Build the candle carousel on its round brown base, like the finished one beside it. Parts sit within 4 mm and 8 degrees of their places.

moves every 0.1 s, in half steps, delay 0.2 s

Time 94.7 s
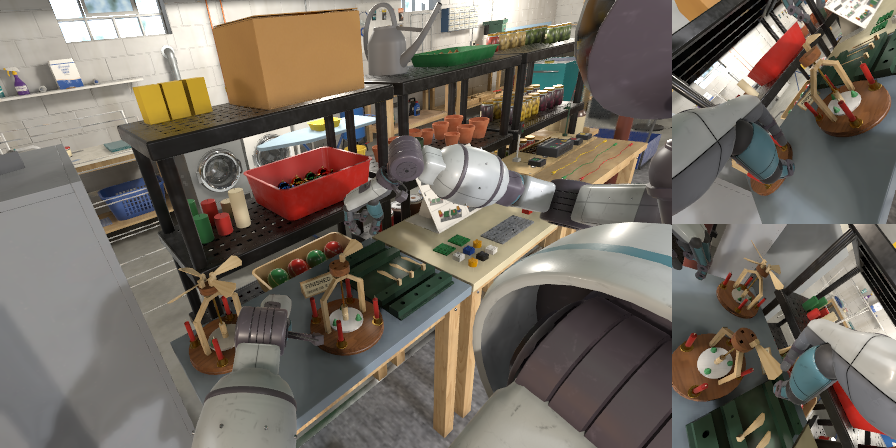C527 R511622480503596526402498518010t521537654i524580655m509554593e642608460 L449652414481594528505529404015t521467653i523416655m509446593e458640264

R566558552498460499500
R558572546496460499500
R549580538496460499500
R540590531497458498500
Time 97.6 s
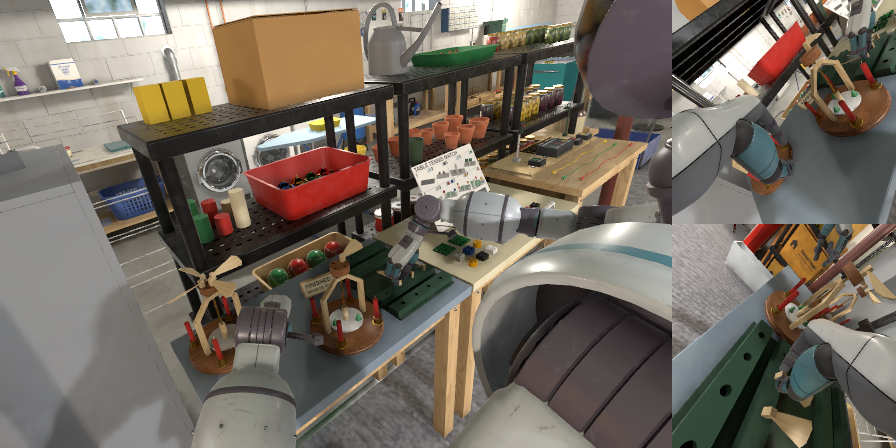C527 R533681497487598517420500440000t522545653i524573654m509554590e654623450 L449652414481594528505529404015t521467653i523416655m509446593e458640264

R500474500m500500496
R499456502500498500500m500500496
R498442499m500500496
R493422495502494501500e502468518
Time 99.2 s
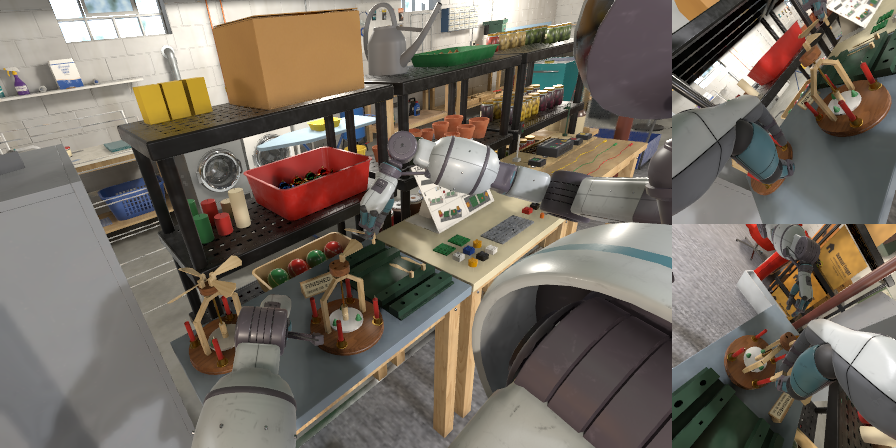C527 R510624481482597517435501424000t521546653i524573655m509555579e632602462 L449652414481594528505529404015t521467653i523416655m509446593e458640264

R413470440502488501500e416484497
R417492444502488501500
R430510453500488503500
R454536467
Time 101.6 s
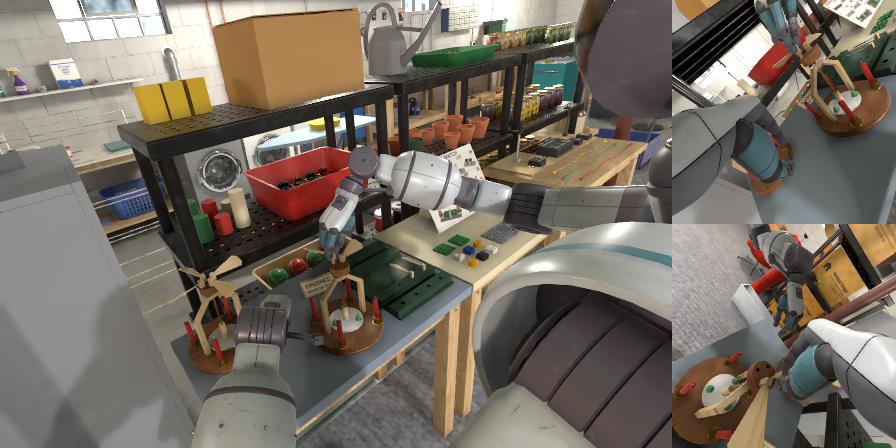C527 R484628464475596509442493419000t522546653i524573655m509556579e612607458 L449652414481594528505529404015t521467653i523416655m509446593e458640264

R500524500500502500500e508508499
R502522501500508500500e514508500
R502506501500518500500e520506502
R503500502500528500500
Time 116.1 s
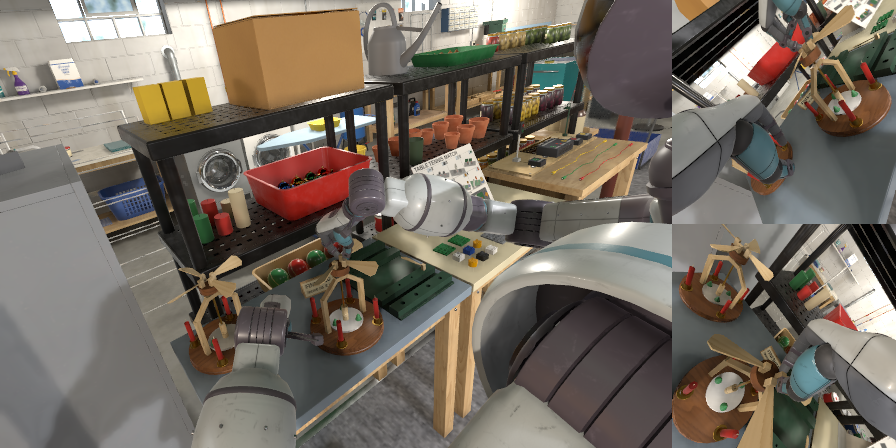C527 R489632465513597521420497561001t521543653i524574655m508556578e611616453 L449652413481594528505529404015t521467653i523416655m509446593e458640264

Rt500495500i499504500
Rm500500502
Rt500497500m500499506
Ri500501500m500496507
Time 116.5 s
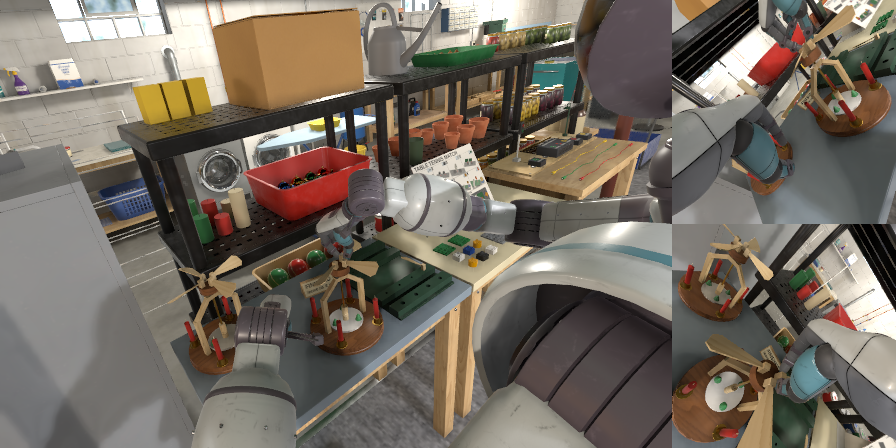C527 R489632465513597522420497561006t521540653i524577655m508556578e611616453 L449652414481594528505529404015t521467653i523416655m509446593e458640264

Rt500499500i500501500m500499505
R500498500m500497505
R500486500m500499504
R502468501t501499500i500501500m500499504e496480509
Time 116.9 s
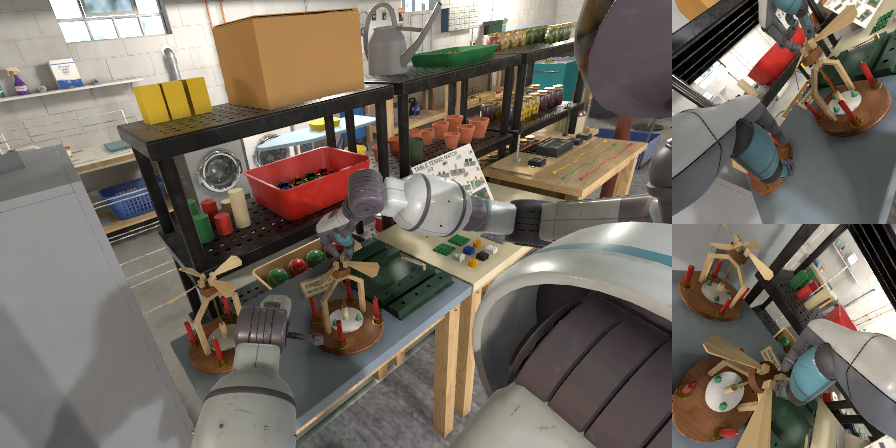C527 R489632465513597522420497561008t521538653i524579655m509554585e611616453 L449652414481594528505529404015t521467653i523416655m509446593e458640264

R508460506500494500500m500500503
R520464514498488499500t500499500m500501502
R542478530498476499500m500501502
R565490546498468499500
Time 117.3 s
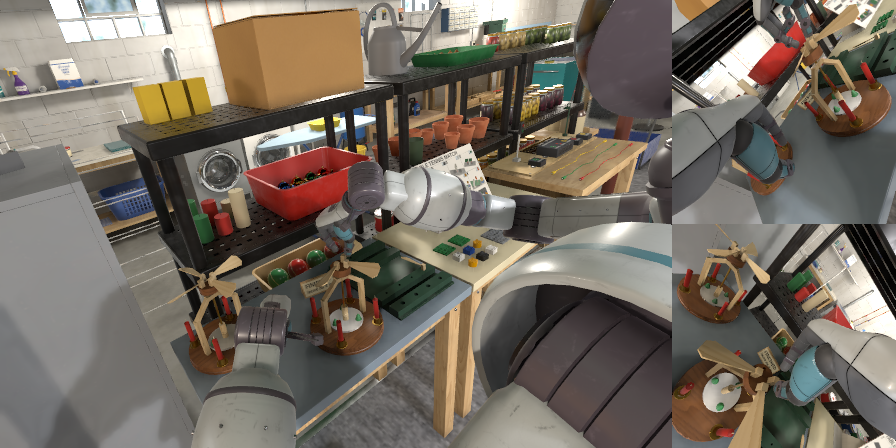C527 R490626465513597522419497558009t522537653i524580655m509552590e612612456 L449652413481594528505529404015t521467653i523416655m509446593e458640264

R580506560497462500500m500501502
R587514564497462500500m500501502e622492511
R587522564497462500500
R585528563498462499500
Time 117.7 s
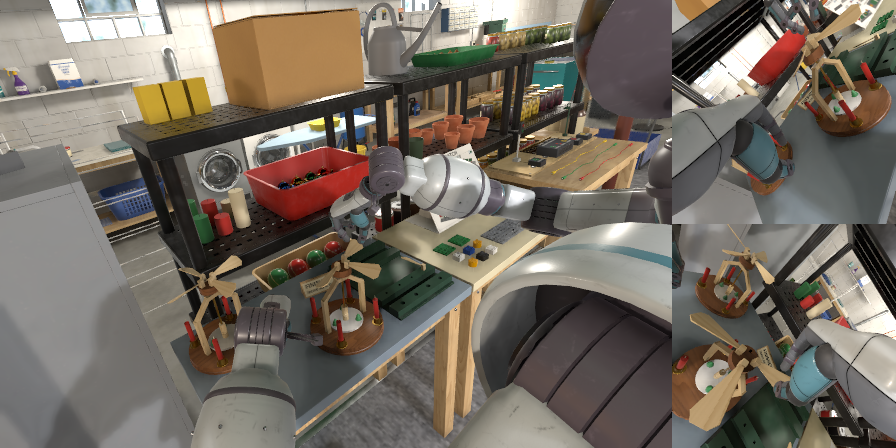C527 R503624475508597524408498539010t521537653i524580655m509553592e633611459 L449652414481594528505529404015t521467653i523416655m509446593e458640264

R584534562498462499500
R582538561498462499500
R582542561497462500500
R580546560497460500500
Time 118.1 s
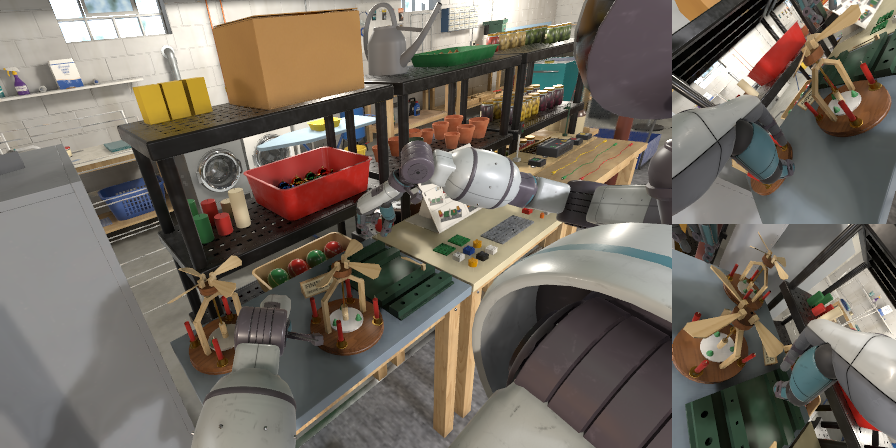C527 R520630487502597525401499513010t521537653i524580655m509554593e654609458 L449652413481594528505529405015t521467653i523416655m509446593e458640264

R579552559498462499500
R574554558498462499500
R572560554498462499500
R568564553498462499500
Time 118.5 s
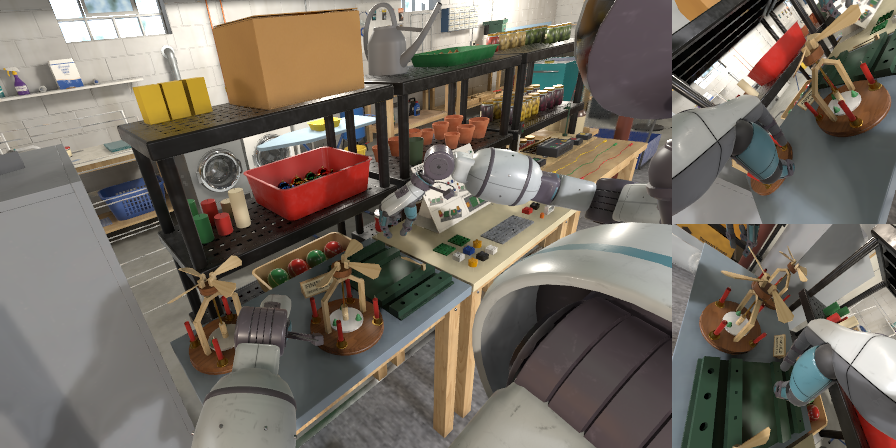C527 R536639499496597524401499486010t521537653i524580655m509554593e667609455 L449652414481594528505529404015t521467653i523416655m509446593e458640264

R564572548500462497500
R559578545500462497500
R549586538500462497500e487514498
R540592531500464497500e478516499
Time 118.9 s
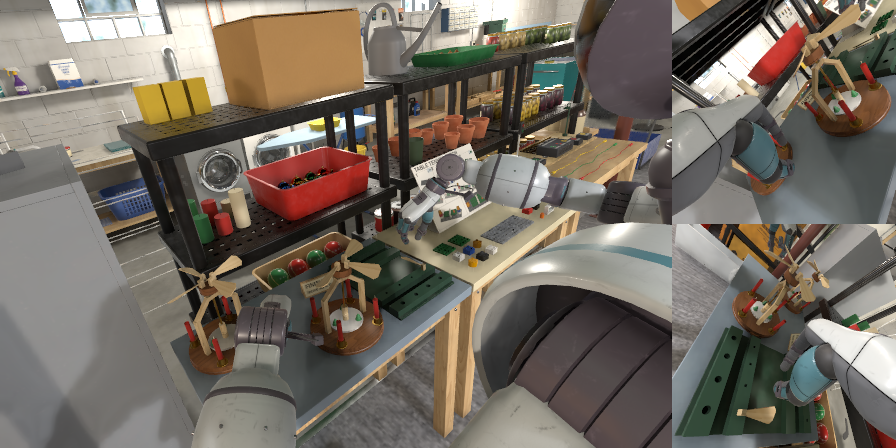C527 R549653510490597521409499459010t521537653i524580655m509554593e669612452 L449652413481594528505529404015t521467653i523416655m509446593e458640264

R527592521501474498500e475522497
R515590510501486498500e477528494
R505568503501494498500e483522493
R500548500e489516495
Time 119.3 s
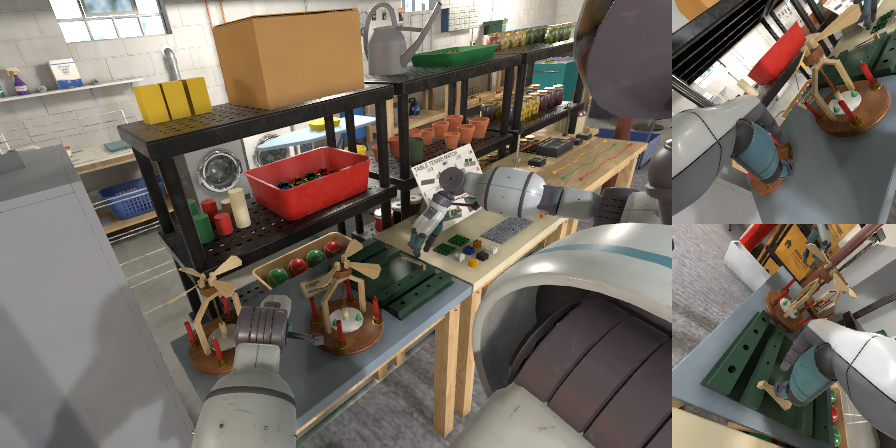C527 R557672515486597518420499441010t521537653i524580655m509554593e665616452 L449652414481594528505529404015t521467653i523416655m509446593e458640264

R500520500
hold
R500500500
hold
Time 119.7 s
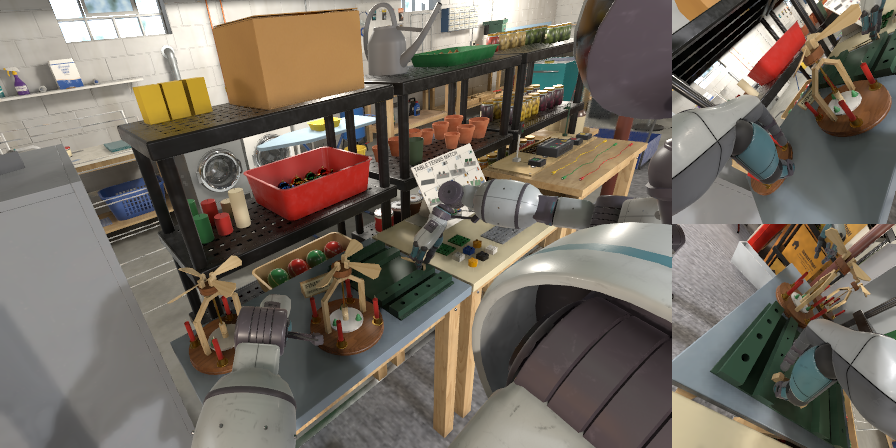C527 R557680515487598518420500439010t521537653i524580655m509554593e664618451 L449652413481594528505529404015t521467653i523416655m509446593e458640264

hold
hold
R500502500t500502500i500497500
R500506500t500504500i500495500
hold
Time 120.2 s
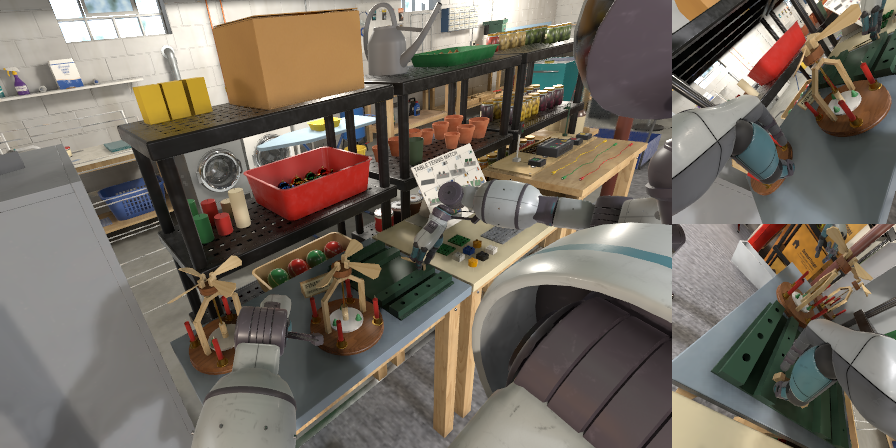C527 R557680515487597518420500439010t521537653i524580655m509554593e664618451 L449652414481594528505529404015t521467653i523416655m509446593e458640264

Rt500504500i500495500
Rt500503500i501495500
R500500500t500503500i501495500
Rt500503500i501495500
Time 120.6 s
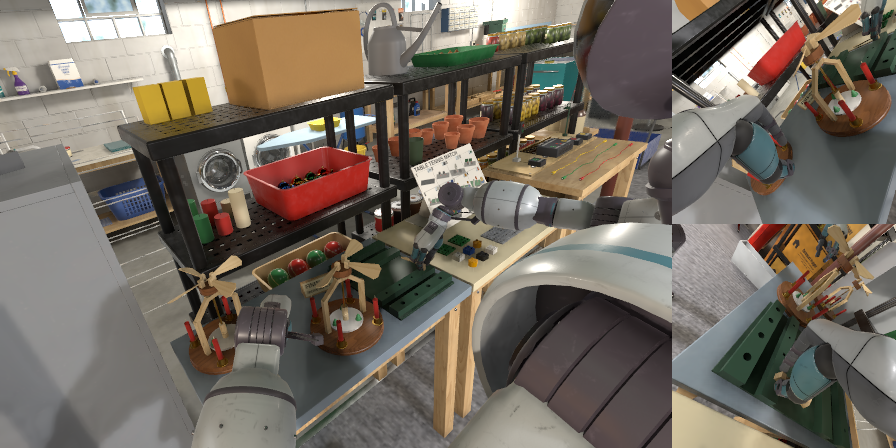C527 R557681515487597518420500439003t521541653i524574655m509554593e664619451 L449652414481594528505529404015t521467653i523416655m509446593e458640264

Rt500501500i500498500
Rt501505499i501494498m500500498
Rt501509497i502490496m500499496
Rt501511497i502489496
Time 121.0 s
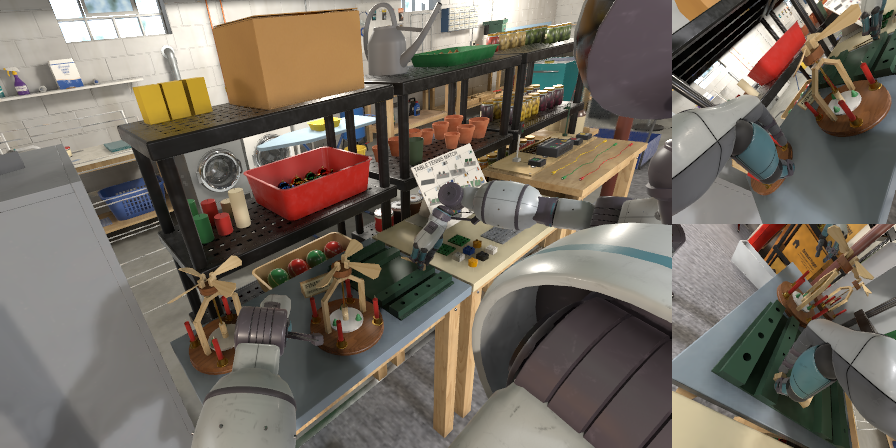C527 R557681515487597518420500439000t522542653i524572656m509554593e664619451 L449652413481594528505529404015t521467653i523416655m509446593e458640264

R500498500t501512496i502488496m500500496
R500488500t501511497m500500496
R500472500m500500496
R497456498500498500500m500500496
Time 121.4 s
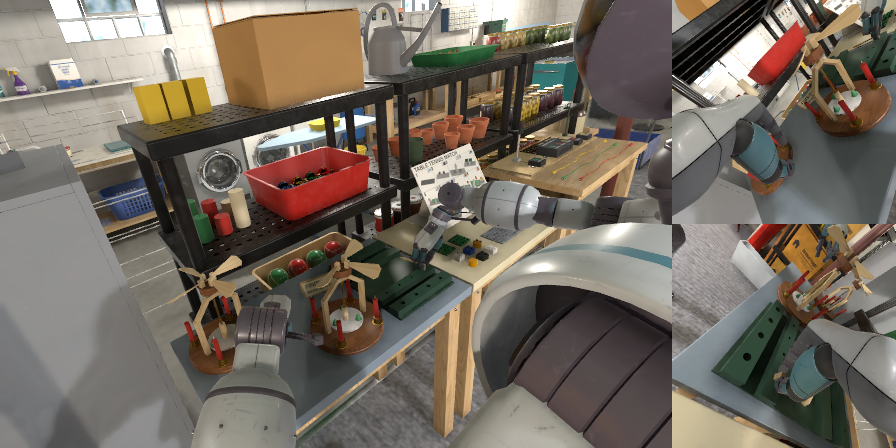C527 R557681515487598518420500439000t522544653i525571655m509553588e664619451 L449652414481594528505529404015t521467653i523416655m509446593e458640264

R489446492500496500500
R469432478500494500500m500500496
R452422464502490501500
R438416453502488501500m500500497e480476518
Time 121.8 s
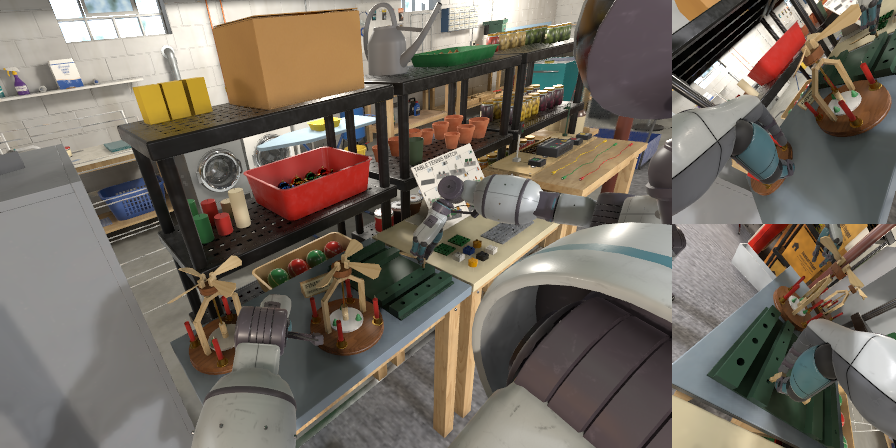C527 R555672514486597518421500438000t521544653i525571655m509554584e664615452 L449652414481594528505529404015t521467653i523416655m509446593e458640264

R433416450500488503500t502511497m500501498e473476517
R430418447500488503500e466480517
R426422445500488503500e458482517
R426426442502488501500m500502499
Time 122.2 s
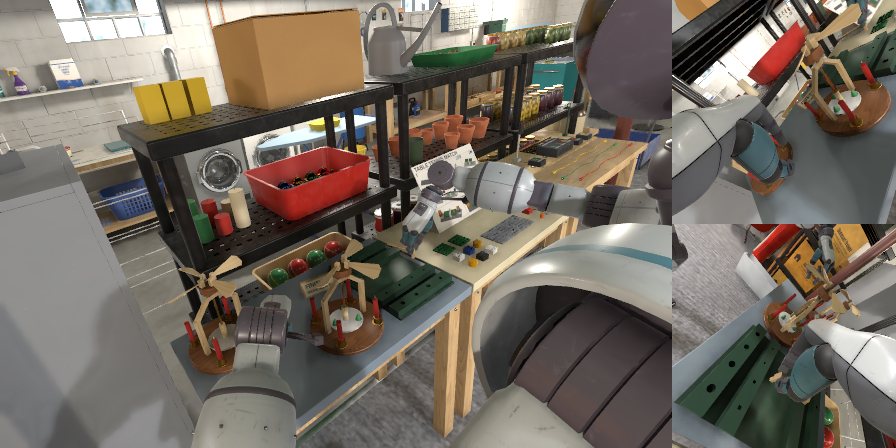C527 R543655505484597518427500432000t521544653i525571655m509554580e659611456 L449652413481594528505529404015t521467653i523416655m509446593e458640264

R426424442502488501500
R423426443502486501500
R423430443502486501500
R420432440500488503500
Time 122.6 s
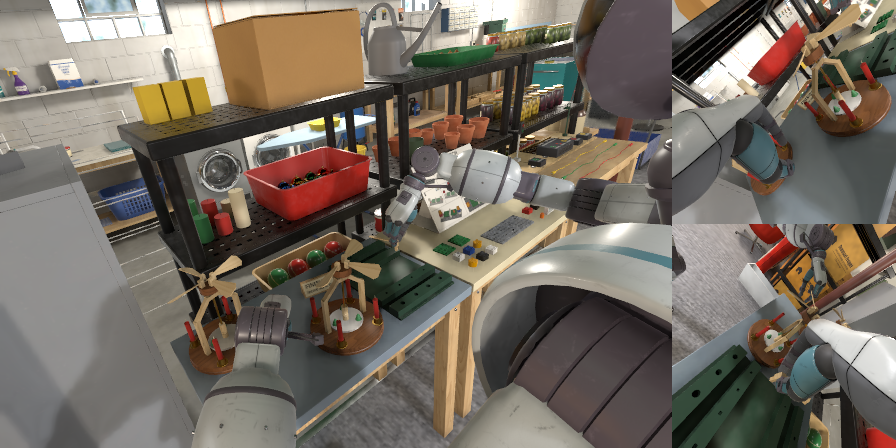C527 R528639493481597518433501426000t521544653i525571655m509556579e648607459 L449652414481594528505529404015t521467653i523416655m509446593e458640264

R421434439500488503500e433476511
R419438438502488504500e429474511
R418442436503488502500e424476507
R414452434502488501500e417482502
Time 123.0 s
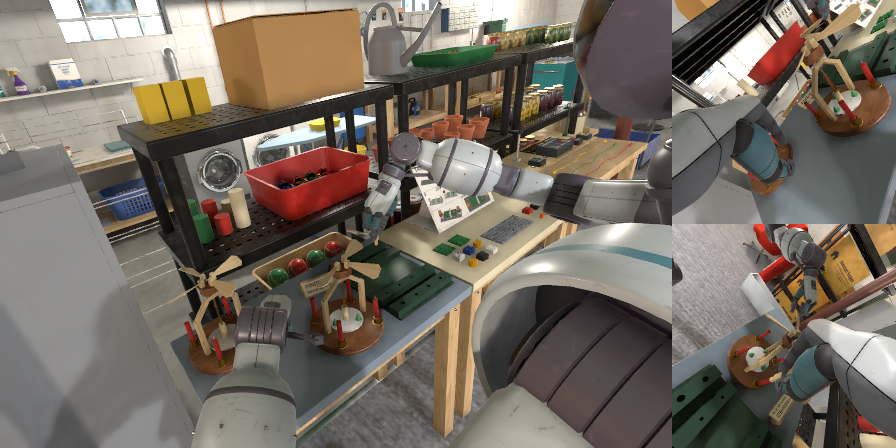C527 R511625481478596517440501420000t521544653i525571655m509556579e634603462 L449652414481594528505529404015t521467653i523416655m509446593e458640264

R412458434500488503500e417480500
R418480439500488503500t503511497i501489496
R431502448502488504500
R457530464503492502500
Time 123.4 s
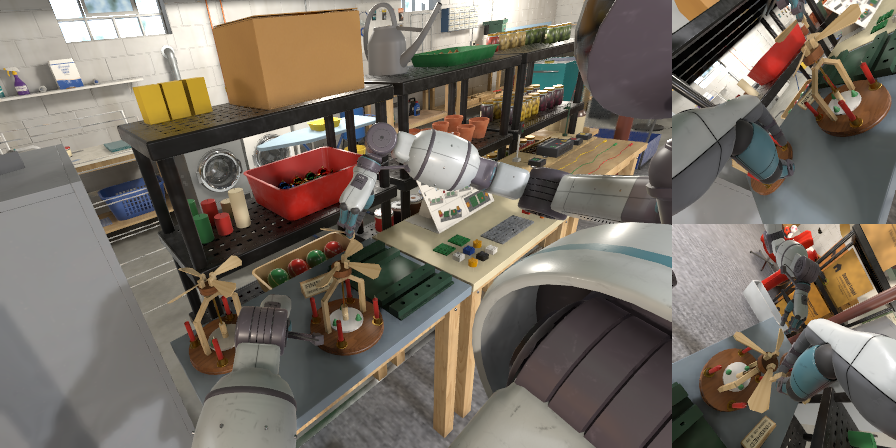C527 R494616468476596516447501416000t521544653i525571655m509556579e617599462 L449652413481594528505529404015t521467653i523416655m509446593e458640264

R477548481502494501500
R492548494
R498532499
R500512500
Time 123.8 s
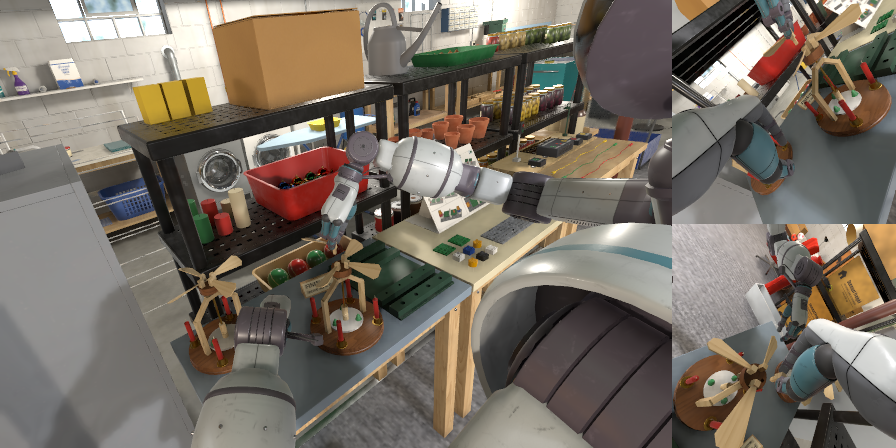C527 R485622461474595516452502413000t522544653i524571655m509556579e612603459 L449652413481594528505529404015t521467653i523416655m509446593e458640264

hold
hold
hold
R500506500498508499500
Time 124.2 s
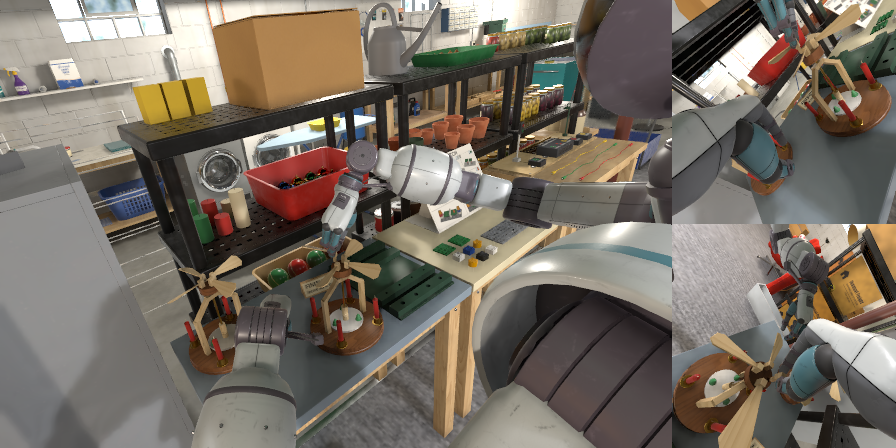C527 R485625461474595516452502412000t522544653i524571655m509556579e612604459 L449652413481594528505529404015t521467653i523416655m509446593e458640264

R499510502496512499500
R499510502496510499500
R499508502
R500508500
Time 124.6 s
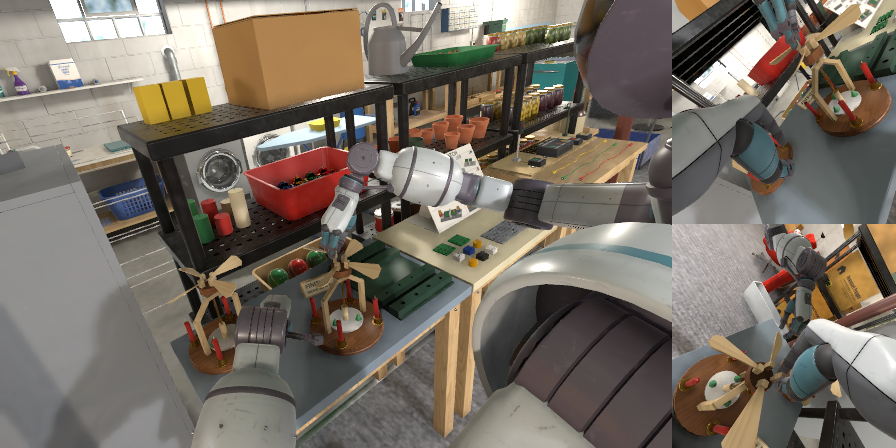C527 R485626461475596516447500415000t522544653i524571655m509556579e613605459 L449652413481594528505529404015t521467653i523416655m509446593e458640264

R500510500
R500506500
hold
hold
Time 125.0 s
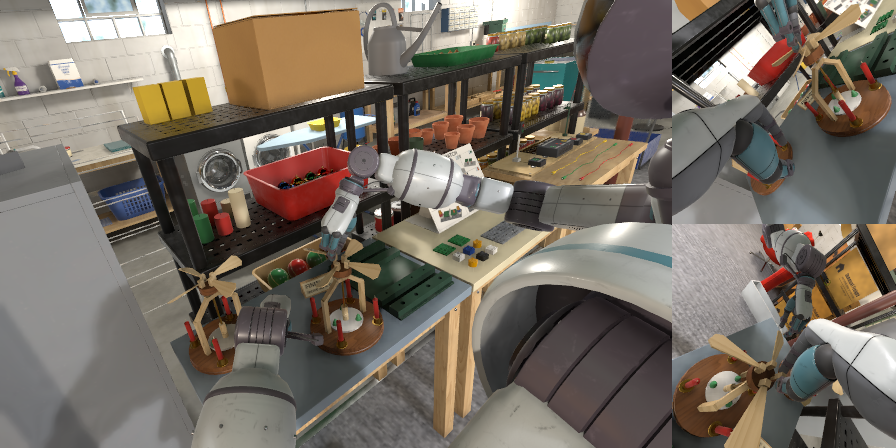C527 R485628461475596516446500416000t522544653i524571655m509556579e613606458 L449652413481594528505529404015t521467653i523416655m509446593e458640264

hold
R500512500
R500524500500502500500
R499522502498508499500
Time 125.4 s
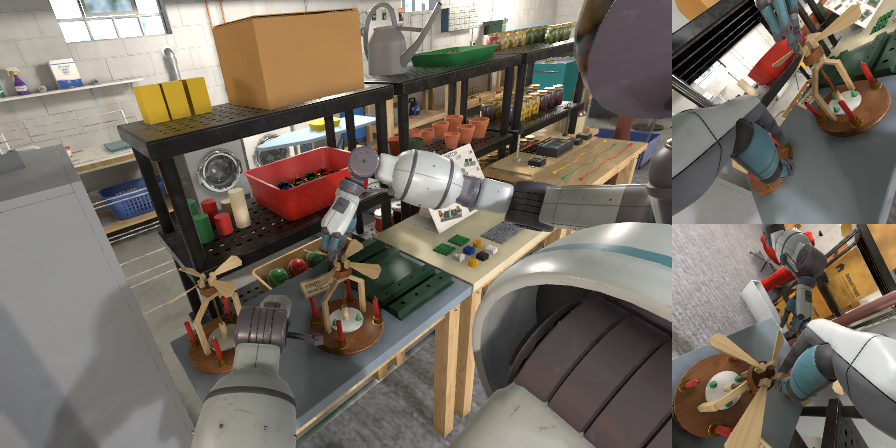C527 R485629461475596516446500416000t522544653i524571655m509556579e613606458 L449652413481594528505529404015t521467653i523416655m509446593e458640264

R498508506497514498500
R496500509497522498500
R496500509497528498500e512494504
R497498508497532498500e514494505
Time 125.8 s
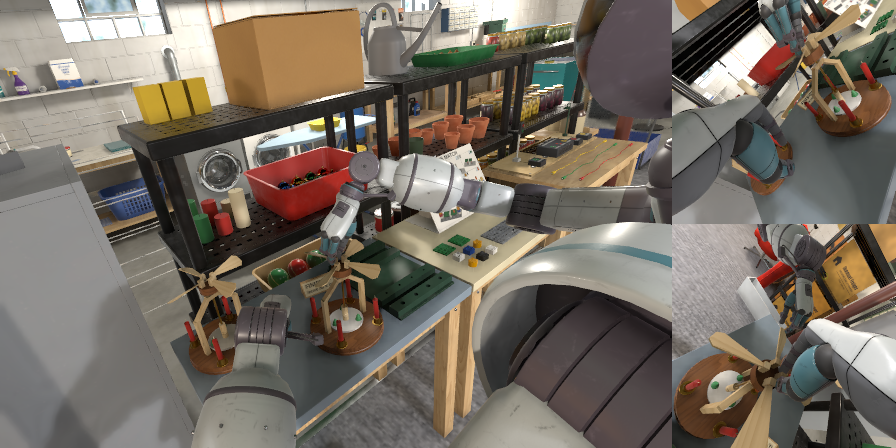C527 R485631462478596516439499421000t522544653i524571655m509556579e614608458 L449652414481594528505529404015t521467653i523416655m509446593e458640264

R499498509498532499500
R499502504498532499500
R501500506498532499500
R500498503498526499500
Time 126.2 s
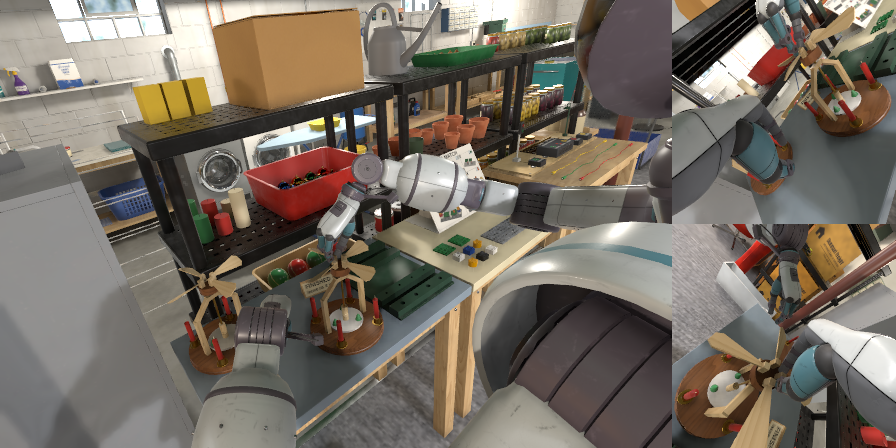C527 R484631464484597519423499437000t522544653i524571655m509556579e617607458 L449652413481594528505529404015t521467653i523416655m509446593e458640264

R500500503500520500500
hold
R502500501
hold
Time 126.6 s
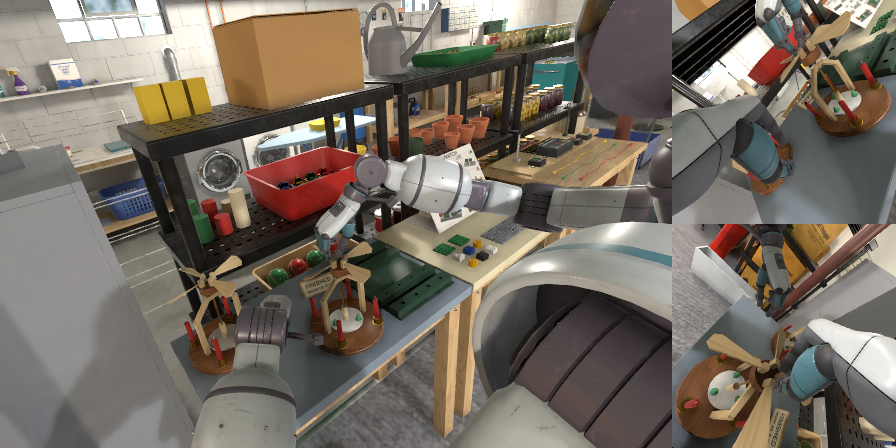C527 R485631464487597520414499449000t522544653i524571655m509556579e619608458 L449652413481594528505529404015t521467653i523416655m509446593e458640264

hold
hold
R498500499500498500500
R498500499500496500500
hold
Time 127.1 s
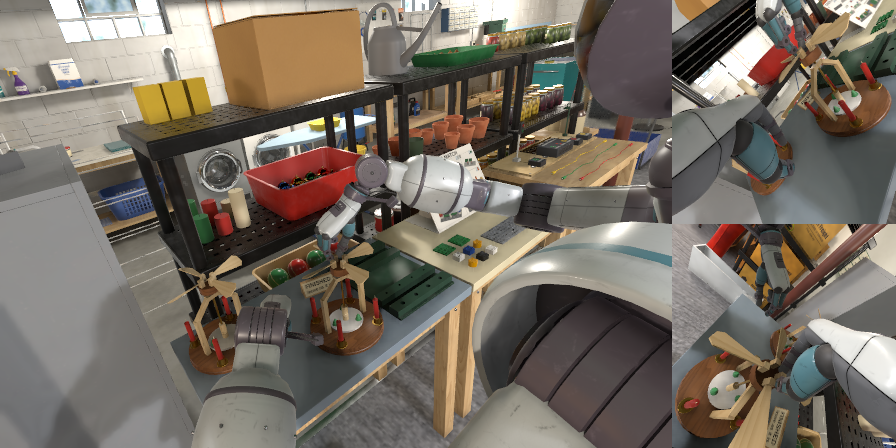C527 R485631464487597520414499449000t522544653i524571655m509556579e619608458 L449652413481594528505529404015t521467653i523416655m509446593e458640264

hold
hold
R500500500500498500500
Rt502508498i501492498
Rt501503499i500497499
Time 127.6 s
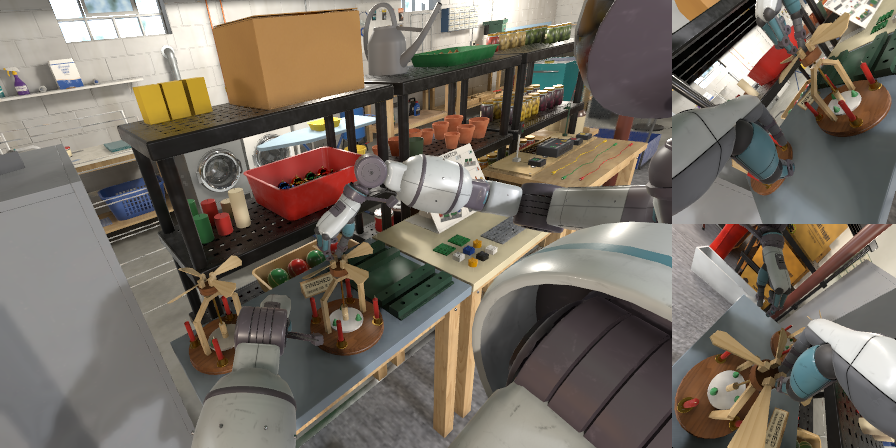C527 R485631464487597520415499447000t522544653i524571655m509556579e619608458 L449652414481594528505529404015t521467653i523416655m509446593e458640264

R500502500t500499500i500501500
hold
Rt500499500
Rt500499500i500501500
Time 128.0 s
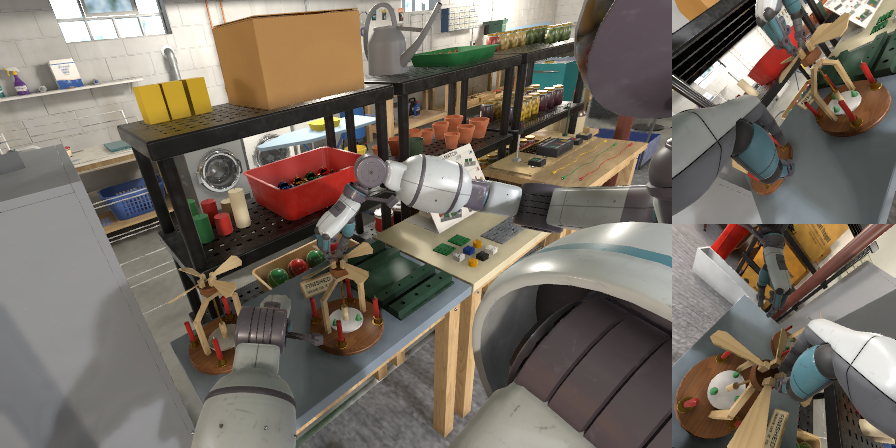C527 R485631464486597520416499446001t521542653i524572655m509556579e618608458 L449652414481594528505529404015t521467653i523416655m509446593e458640264

Rt500497500i499503500
Rt500494500i499507500m500499503
Rt500495500m500499504
Rt500498500m500498509
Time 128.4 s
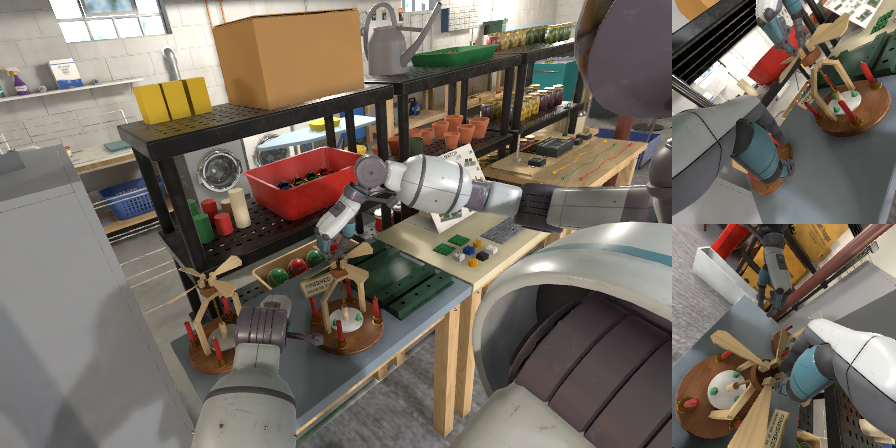C527 R485631464486597520416499446005t521540653i524574655m509556579e618608458 L449652413481594528505529404015t521467653i523416655m509446593e458640264

Ri500501500m500499505
hold
R500496500m500499504
R500480500m500499505
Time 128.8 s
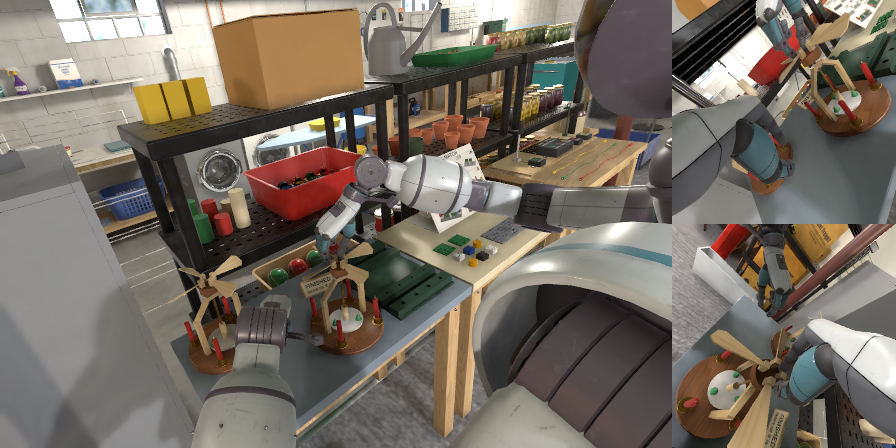C527 R485632464486597520416499446009t521537653i523580655m509554587e618608458 L449652413481594528505529404015t521467653i523416655m509446593e458640264

R503460500t500498500i499502500
R516444502503506500500t500494500i499505500m500501503
R535440503503514500500t500491500i499509500
R567446506506524502500t500490500i499509499
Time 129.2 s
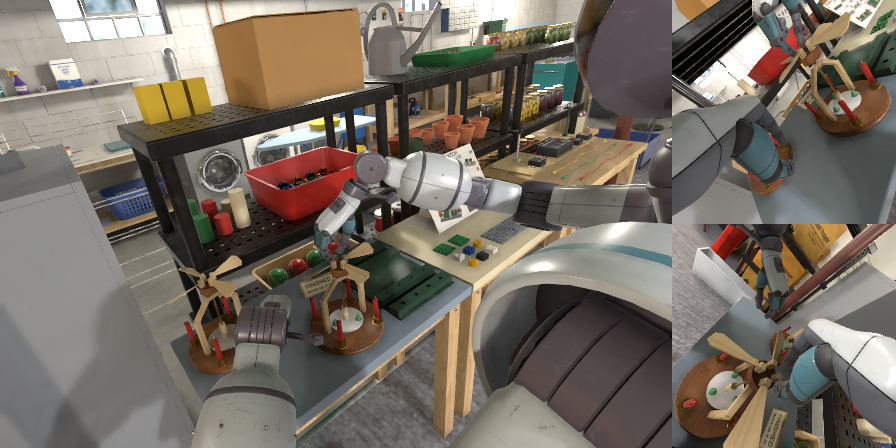C527 R485626464486597520416499447010t521536653i523580655m509553591e619605460 L449652414481594528505529404015t521467653i523416655m509446593e458640264

R595460509508530503500i499507500e600486512
R611480510508532503500e616494506
R608492511505530503500e612498499
R589504507503526502500
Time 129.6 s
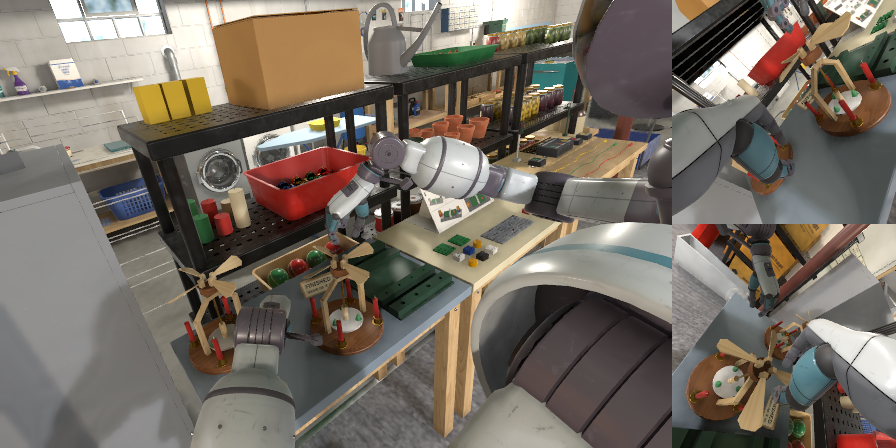C527 R500616466489596527407500462025t521526653i522590655m509554593e636602462 L449652413481594528505529404015t521467653i523416655m509446593e458640264

R563504505504518501500
R532504503503510500500
hold
hold
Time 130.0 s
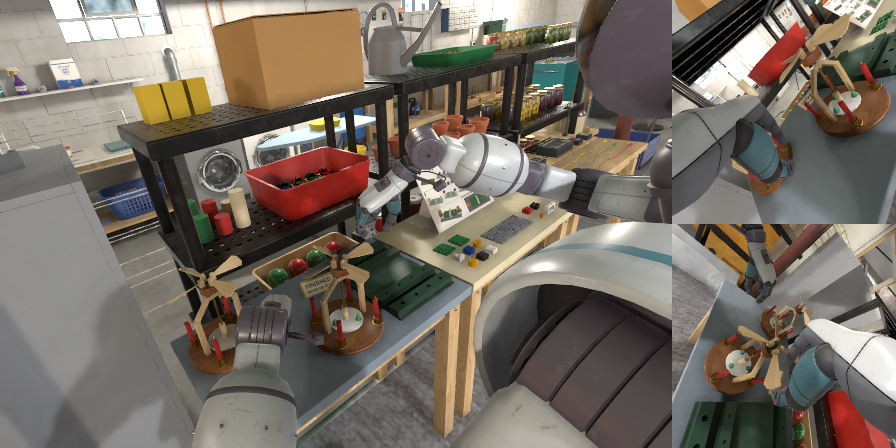C527 R517616467492594532403499478027t521526653i522591655m509554593e651603461 L449652413481594528505529404015t521467653i523416655m509446593e458640264

hold
R487488498496506499500t500499500i500501499
R470480494491514499500t500495500i499504499
R442482485487522498500t500492500i499508500
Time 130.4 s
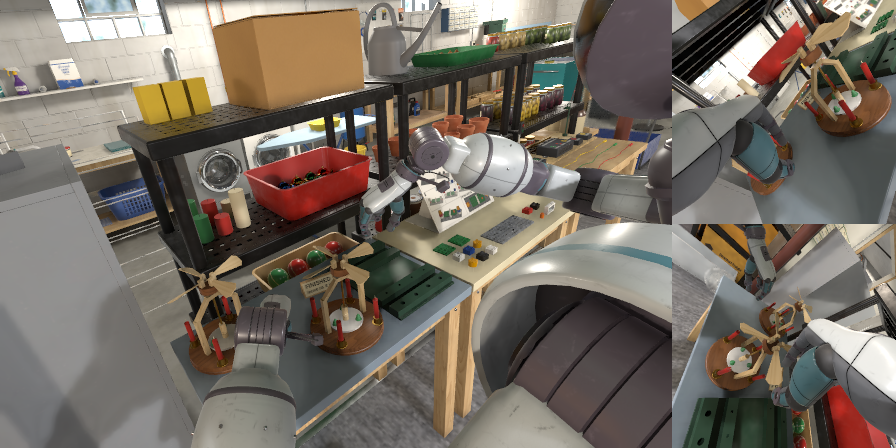C527 R517617468493595532402500479027t521526653i522591655m509554593e650602461 L449652414481594528505529404015t521467653i523416655m509446593e458640264

R415498478484528498500t501490500i500509500
R399514477483530500500
R397530476483532500500t500496500
R415548478483530500500i500501500
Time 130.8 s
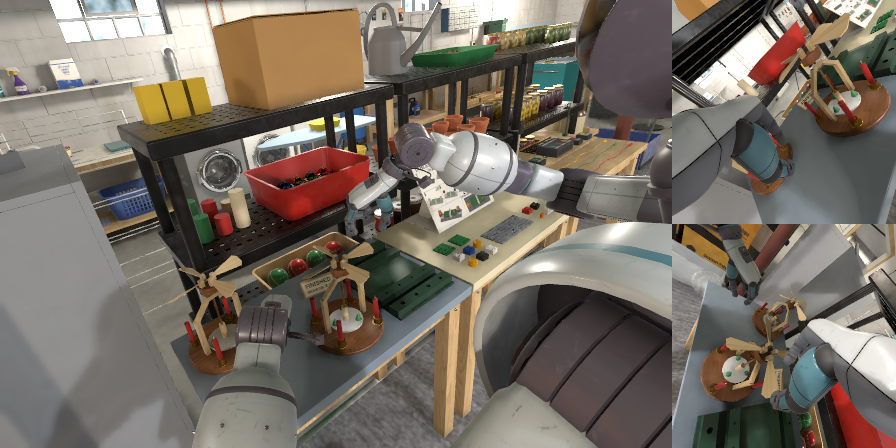C527 R504614464498597522400499495039t521517653i521599654m509554593e632603462 L449652413481594528505529404015t521467653i523416655m509446593e458640264

R437558482486526500500e443528484
R467556491492516501500e475524487
R487542498496508502500
R499522502
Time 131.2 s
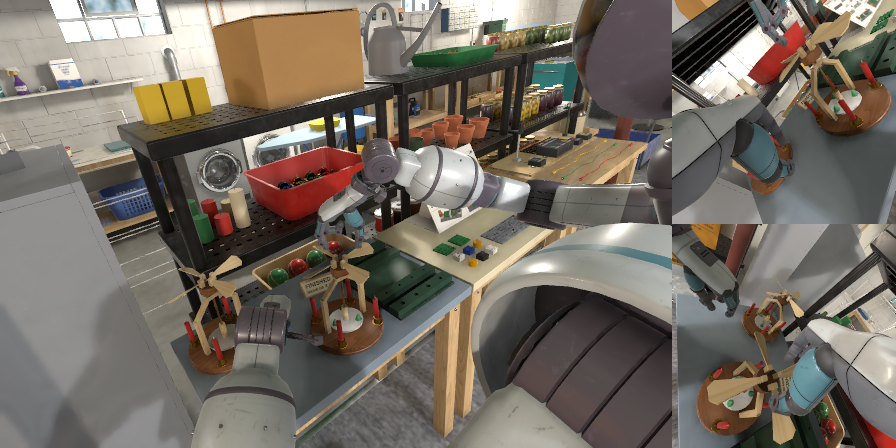C527 R488624460503599511401501515043t521514653i522601654m509554593e619608459 L449652413481594528505529404015t522467653i523416655m509446593e458640264

hold
hold
hold
R500510497
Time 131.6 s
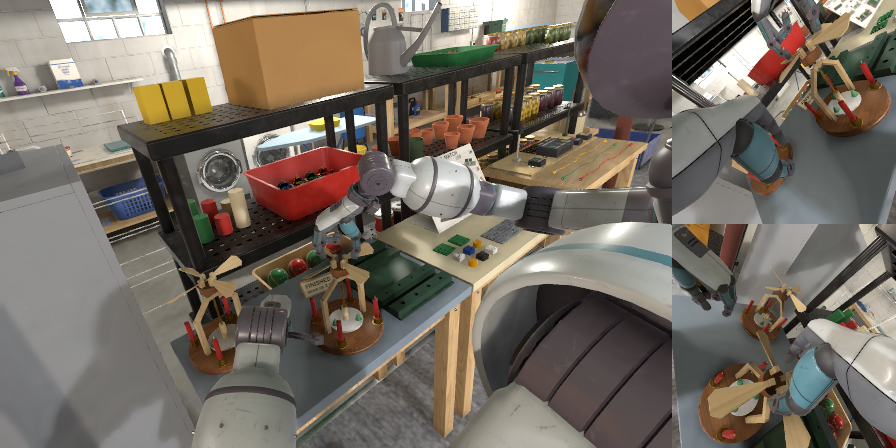C527 R488628460502600510401500517043t521514653i522601654m509554593e620610458 L449652414481594528505529404015t521467653i523416655m509446593e458640264

R498518496
R500528497
R499530502
R500534503
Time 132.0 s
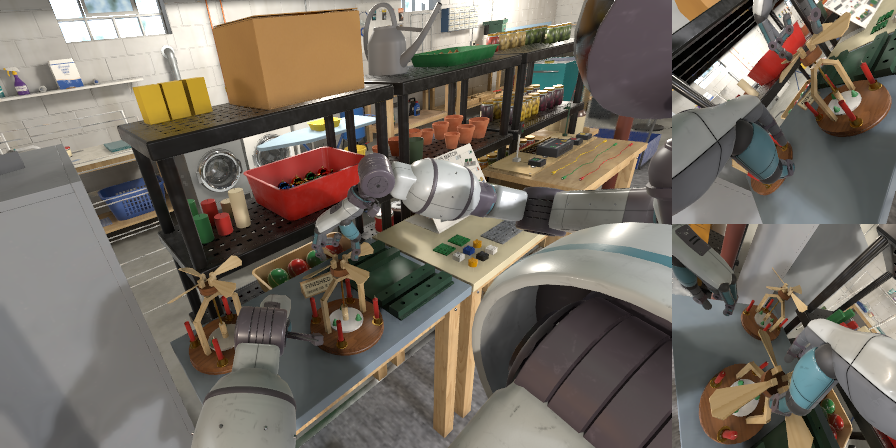C527 R487630459502600510401500517043t521514653i522601654m509554593e620611457 L449652413481594528505529404015t522467653i523416655m509446593e458640264

R500530503
R500524503
R500516503
hold
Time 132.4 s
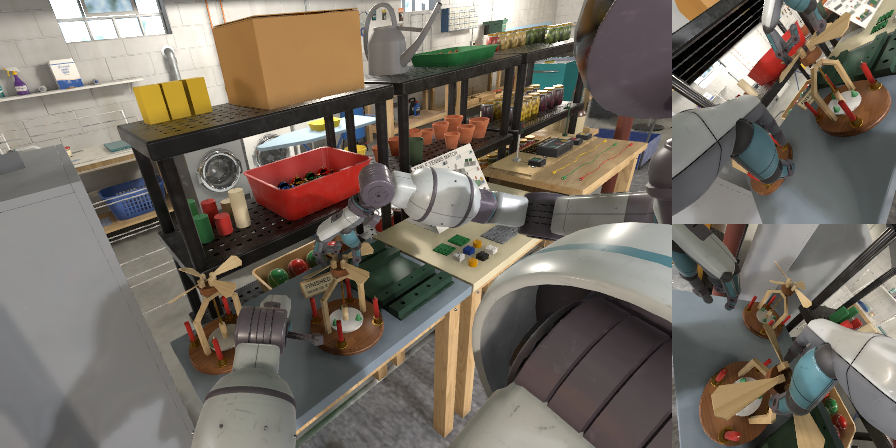C527 R487637460502600510401500516043t521514653i522601654m509554593e621614456 L449652414481594528505529404015t521467653i523416655m509446593e458640264

R500502500
hold
Rt500504500i500496500
Rt500506500i500495500
Ri500495500
